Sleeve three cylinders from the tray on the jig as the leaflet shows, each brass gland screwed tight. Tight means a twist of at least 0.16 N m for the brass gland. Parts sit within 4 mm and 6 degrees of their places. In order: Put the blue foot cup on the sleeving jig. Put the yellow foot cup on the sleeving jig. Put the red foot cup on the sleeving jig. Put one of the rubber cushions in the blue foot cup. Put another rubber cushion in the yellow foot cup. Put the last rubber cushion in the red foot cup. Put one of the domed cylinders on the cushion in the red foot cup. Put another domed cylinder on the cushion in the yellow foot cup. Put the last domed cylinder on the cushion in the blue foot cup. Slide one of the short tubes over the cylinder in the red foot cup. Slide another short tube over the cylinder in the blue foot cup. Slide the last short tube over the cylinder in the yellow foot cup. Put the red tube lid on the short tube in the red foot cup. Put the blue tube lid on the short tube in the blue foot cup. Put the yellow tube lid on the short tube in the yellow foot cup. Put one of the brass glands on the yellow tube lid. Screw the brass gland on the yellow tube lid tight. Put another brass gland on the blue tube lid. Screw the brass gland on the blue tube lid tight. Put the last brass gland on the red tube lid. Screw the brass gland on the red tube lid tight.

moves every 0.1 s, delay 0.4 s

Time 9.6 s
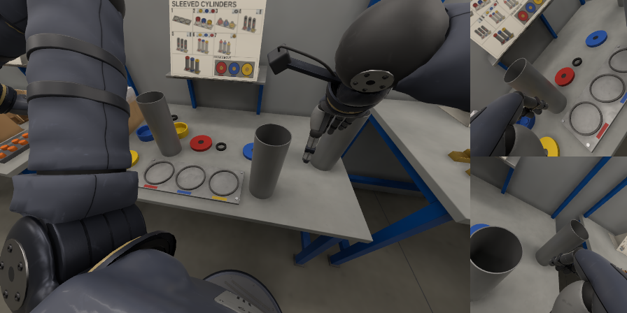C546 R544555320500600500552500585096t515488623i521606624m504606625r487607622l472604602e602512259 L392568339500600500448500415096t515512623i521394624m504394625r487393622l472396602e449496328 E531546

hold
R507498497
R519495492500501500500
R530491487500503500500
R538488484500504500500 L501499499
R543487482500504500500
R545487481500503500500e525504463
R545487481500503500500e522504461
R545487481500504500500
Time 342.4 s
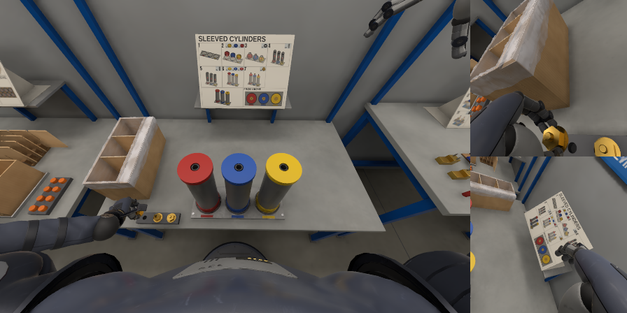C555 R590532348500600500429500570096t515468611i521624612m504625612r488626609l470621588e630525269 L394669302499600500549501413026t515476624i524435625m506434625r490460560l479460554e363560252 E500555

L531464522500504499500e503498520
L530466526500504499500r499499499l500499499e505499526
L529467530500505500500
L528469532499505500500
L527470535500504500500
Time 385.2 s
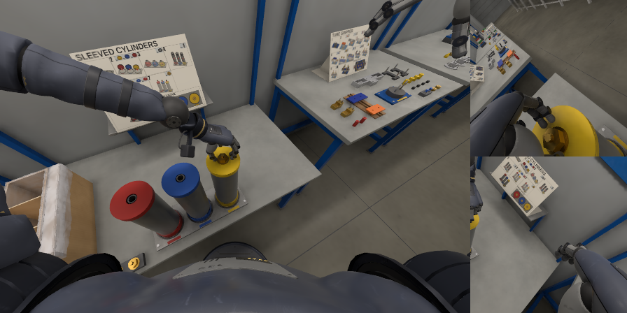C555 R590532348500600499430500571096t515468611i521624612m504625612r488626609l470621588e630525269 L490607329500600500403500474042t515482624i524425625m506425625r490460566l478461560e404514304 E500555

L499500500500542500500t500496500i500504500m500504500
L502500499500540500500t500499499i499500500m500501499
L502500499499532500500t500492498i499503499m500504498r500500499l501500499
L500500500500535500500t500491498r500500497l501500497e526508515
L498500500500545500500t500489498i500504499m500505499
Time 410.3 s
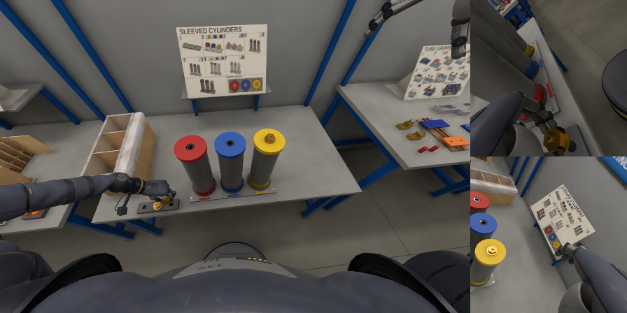C555 R590533348500600499430501571096t515468611i521624612m504625612r488626609l470621588e630525269 L420670317500600500403500474027t515478624i524436625m506436625r490460559l479460553e367563267 E500555

L499458523499481499500
L499461524499481500500
L500463525500481500500r500499499
L500464527500481500500
L500466527500481500500
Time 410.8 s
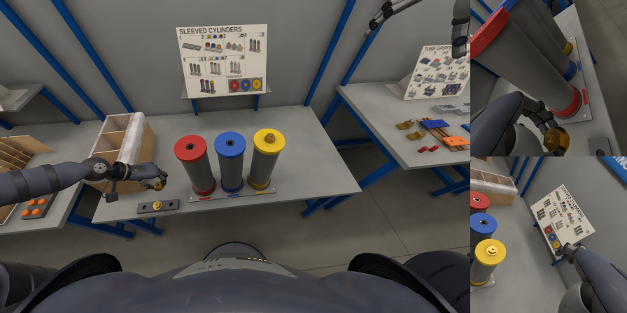C555 R590532348500600499430500571096t515468611i521624612m504625612r488626609l470621588e630525269 L420643325500600501417500444026t515478624i524436625m506437625r490459557l478459551e363551257 E500555

L501466527500481500500
L503466526500481499500
L506467524500481499500
L509469522500481500500e506489519
L513469521500481500500e508487523
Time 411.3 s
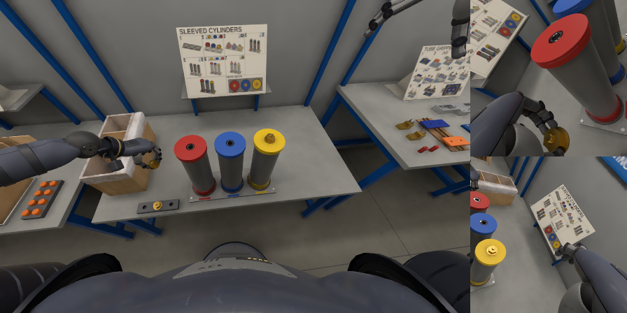C555 R590533348500600499430501571096t515468611i521624612m504625612r488626609l470621588e630525269 L420623340500600500442500418026t515478624i524436625m506437625r490458556l478458551e363548259 E500555

L518470518500482500500e511486527
L522472515500482500500
L529473512500481500500
L536475508500481500500
L543477503500482500500
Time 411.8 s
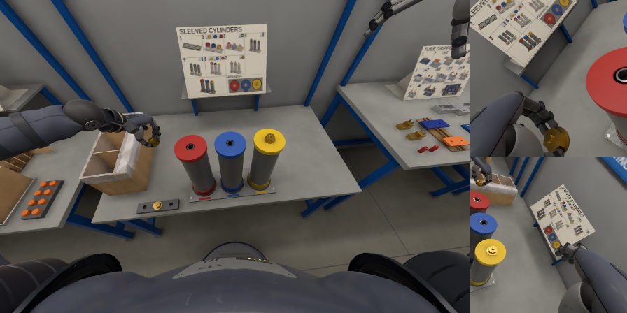C555 R590532348500600499430501571096t515468611i521624612m504625612r488626609l470621588e630525269 L424605352500600500475500403026t515478624i524436625m506437625r490458556l478458551e367542270 E500555

L549481499500483500500e534479542
L551485496500483500500e541478543
L551487494500482500500e547481542
L550489493500482500500e551484539
L548492493500481500500e554488535
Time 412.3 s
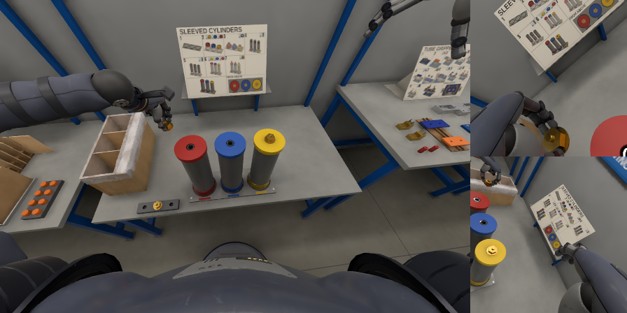C555 R590533348500600499430501571096t515468611i521624612m504625612r488626609l470621588e630525269 L444592357500600500510500401026t515478624i524436625m506437625r490458556l478458551e380533290 E500555

L545496492500481500500e554492530
L542501491499482500500e553497525
L539504492499482500500e551500520
L536507491500482500500e549499515
L532511491500482500500e548495510
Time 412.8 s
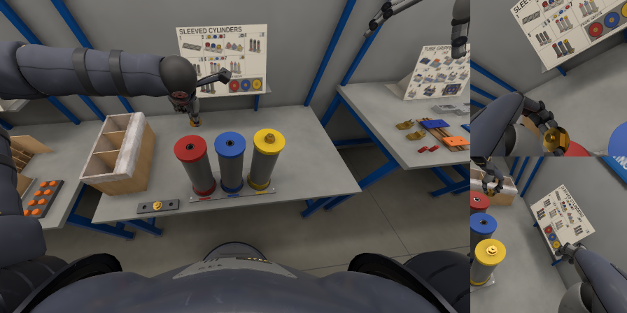C555 R590532348500600499430501571096t515468611i521624612m504625612r488626609l470621588e630525269 L471586354500600501544501410026t515478624i524436625m506437625r490458556l478458551e408525311 E500555

L528515493500482500500e545501508
L520520495500485500500e533511507
L509526498500489499500e519514505
L501522500500493499500e508511503
L498510500e502507502
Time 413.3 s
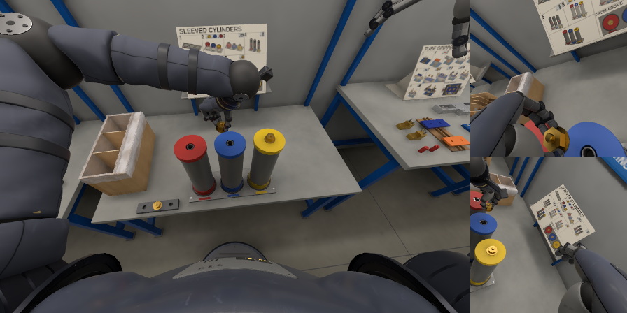C555 R590532348500600499430500571096t515468611i521624612m504625612r488626609l470621588e630525269 L491591349499600500572501431026t515478624i524436625m506437625r490458556l478458551e435525319 E500555

hold
hold
hold
hold
L499501502
